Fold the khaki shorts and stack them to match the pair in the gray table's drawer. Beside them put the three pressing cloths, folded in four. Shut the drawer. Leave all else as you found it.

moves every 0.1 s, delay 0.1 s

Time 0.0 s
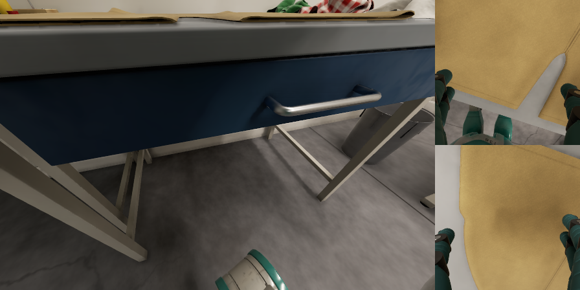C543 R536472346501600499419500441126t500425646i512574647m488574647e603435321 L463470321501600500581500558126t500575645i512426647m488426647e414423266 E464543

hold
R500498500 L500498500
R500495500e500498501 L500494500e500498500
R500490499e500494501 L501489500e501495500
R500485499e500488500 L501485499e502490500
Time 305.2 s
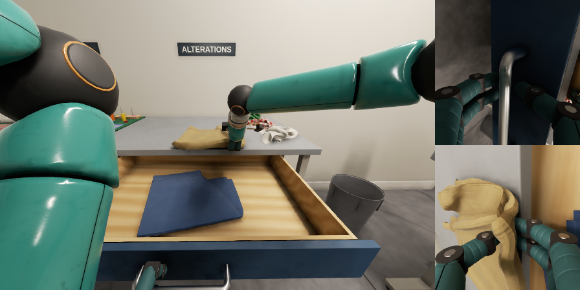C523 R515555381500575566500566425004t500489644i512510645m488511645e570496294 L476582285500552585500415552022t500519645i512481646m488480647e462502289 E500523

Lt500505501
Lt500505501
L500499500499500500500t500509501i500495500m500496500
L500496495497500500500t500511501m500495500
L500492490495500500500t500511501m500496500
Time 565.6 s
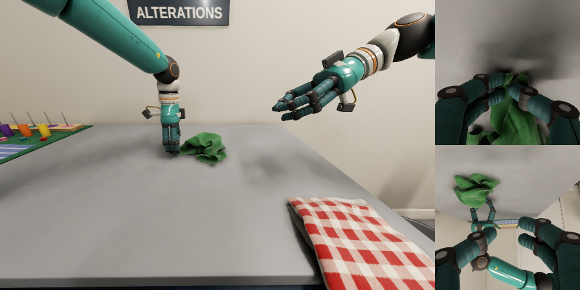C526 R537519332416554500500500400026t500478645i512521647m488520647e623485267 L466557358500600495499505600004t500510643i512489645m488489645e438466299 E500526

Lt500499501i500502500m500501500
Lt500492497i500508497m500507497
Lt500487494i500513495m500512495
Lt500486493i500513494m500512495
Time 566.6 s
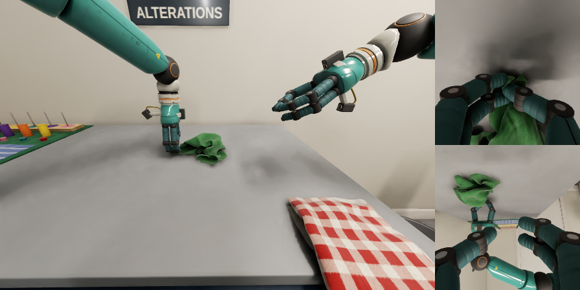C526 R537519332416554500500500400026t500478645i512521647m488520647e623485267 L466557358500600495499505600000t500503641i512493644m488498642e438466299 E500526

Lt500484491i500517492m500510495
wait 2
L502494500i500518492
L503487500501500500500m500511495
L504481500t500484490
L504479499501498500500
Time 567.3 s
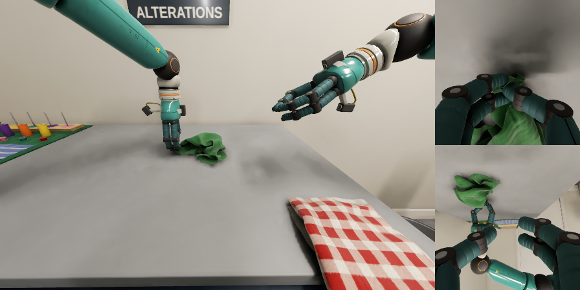C526 R537519332416554500500500400026t500478645i512521647m488520647e623485267 L467552358500600496500504600000t500502641i512494645m488499643e437462299 E500526

L504478499502497500500t500483490i500518491
L505476499503496500500m500511494
L506474498504495500500
L505472498504495500500
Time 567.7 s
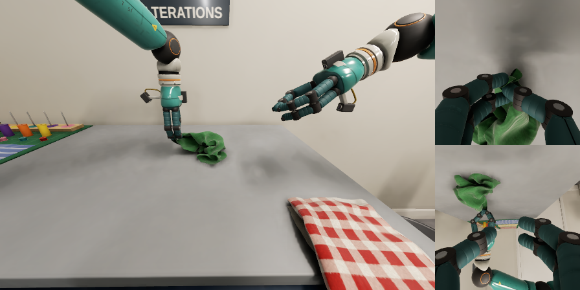C526 R537519332416554500500500400026t500478645i512521647m488520647e623485267 L470542357500600500493500600000t500502641i512494645m488499643e435452298 E500526

L505472498505494500500e497471494
L506472498505494499500e498471493
L506472498505494499500
L505470498505493499500
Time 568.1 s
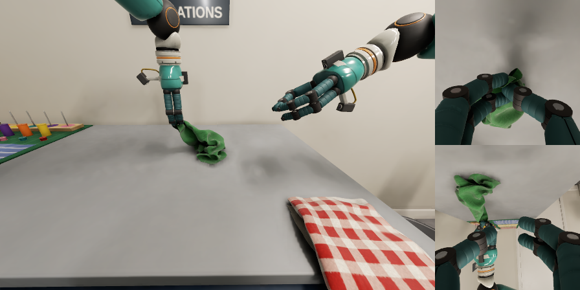C526 R537519332416554500500500400026t500478645i512521647m488520647e623485267 L472529357501600508485492599000t500502641i512494645m488499643e433440295 E500526

L505472497505493499500
L505471497506492499500
L505471497506491498500
L505471496506491498500
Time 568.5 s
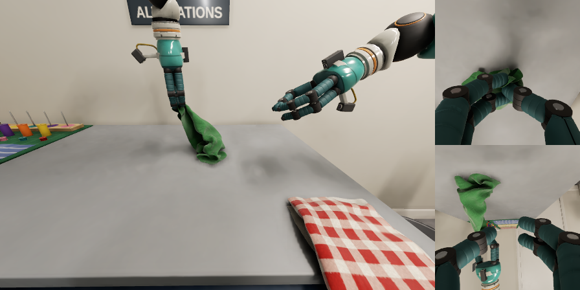C526 R537519332416554500500500400026t500478645i512521647m488520647e623485267 L474516356501599517473484595000t500502641i512494645m488499643e432429291 E500526

L505471496506492498500e493481489
L505470497507492498500e493482489
L504471497507491498500e496481488
L505471496507491498500m500512494e495483488
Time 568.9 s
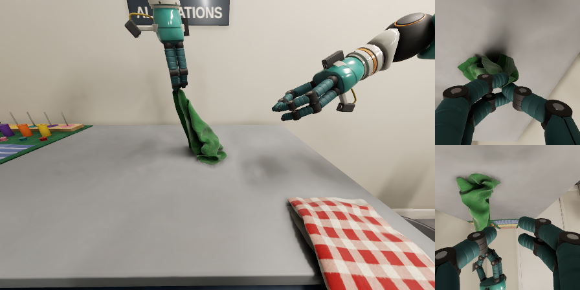C526 R537519332416554500500500400026t500478645i512521647m488520647e623485267 L476503354501596527460475588000t500502641i512494645m488499643e430420285 E500526

L504472496506491497500e493487490
L504472496506491497500e494486489
L504474496507491497500i500518491e494487489
L504475495507492496500e491490490
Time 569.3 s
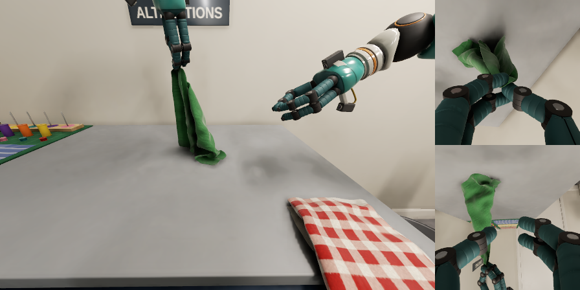C526 R537519332416554500500500400026t500478645i512521647m488520647e623485267 L478491353500593537447469579000t500502641i512494645m488499643e427414280 E500526

L504476495507492496500t500483490e489493491
L502476495507492496500e490493491
L503476495507492496500e493491490
L503476495507492495500i500519491e493492490
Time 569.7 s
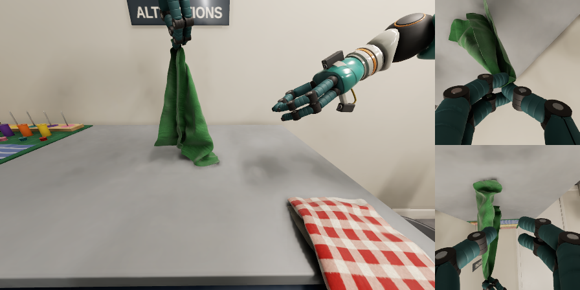C526 R537519332416554500500500400026t500478645i512521647m488520647e623485267 L479480351501588547436464568000t500502642i512494645m488499643e423411276 E500526

L503477495507492496500t500483489e492495492
L502478495507492496500e491498495
L503478495507493496500t500482489i500519490m500513494e492497495
L502481496506494496500e495496494
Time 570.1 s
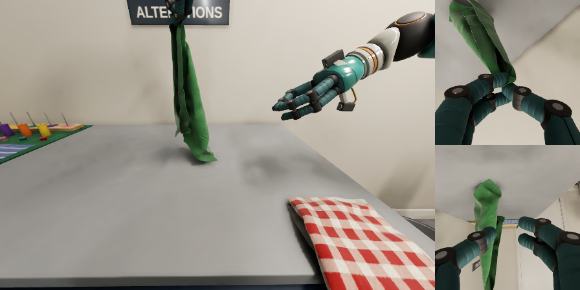C526 R537519332416554500500500400026t500478645i512521647m488520647e623485267 L480470349501583556426462556000t500502642i512494646m488499643e419409273 E500526

L502484496505495497500e497497495
L502486496505495497500m500513493e496498496
L502488496505496497500e496499497
L501490497504497498500e496500499
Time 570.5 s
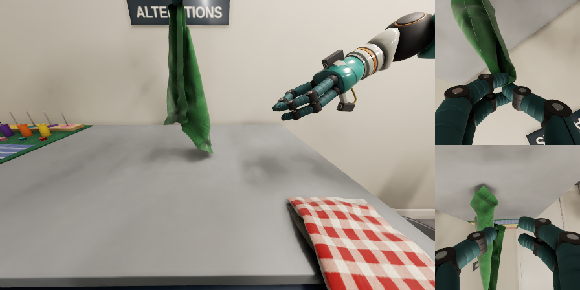C526 R537519332416554500500500400026t500478645i512521647m488520647e623485267 L481463347500578563421462547000t500502642i512494646m488499644e417408271 E500526

L501491497503498498500e497501500
L501491497503497498500e496501499
L501493497503497498500e496502500
L501491498504498498500e496501499
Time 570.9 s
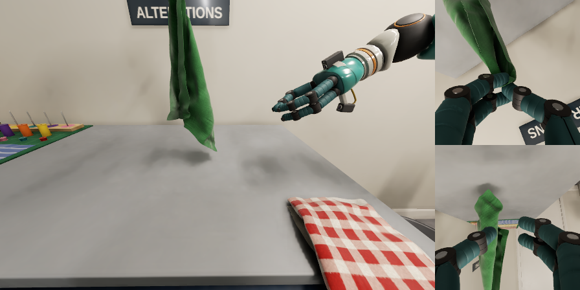C526 R537519332416554500500500400026t500478645i512521647m488520647e623485267 L481460346500575566418462542000t500502642i512494646m488499644e416408271 E500526

L500494498e497500499
hold
hold
hold
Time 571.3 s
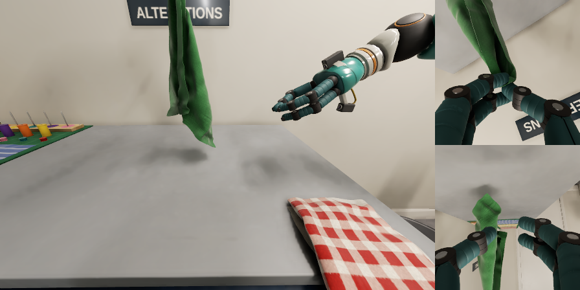C526 R537519332416554500500500400026t500478645i512521647m488520647e623485267 L481458345500573568417462541000t500502642i512494646m488499644e415409271 E500526

hold
hold
E500489
E500468
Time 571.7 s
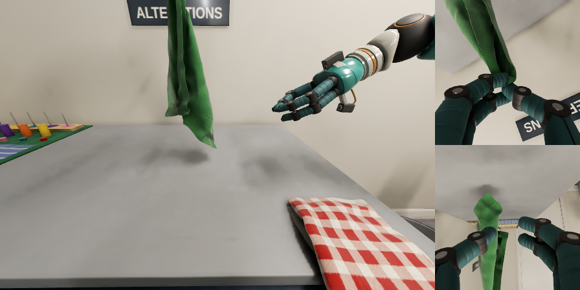C526 R537519332416554500500500400026t500478645i512521647m488520647e623485267 L481459345500573568417462541000t500502642i512494646m488499644e415409271 E500525

E500448
E500443
E500459
hold
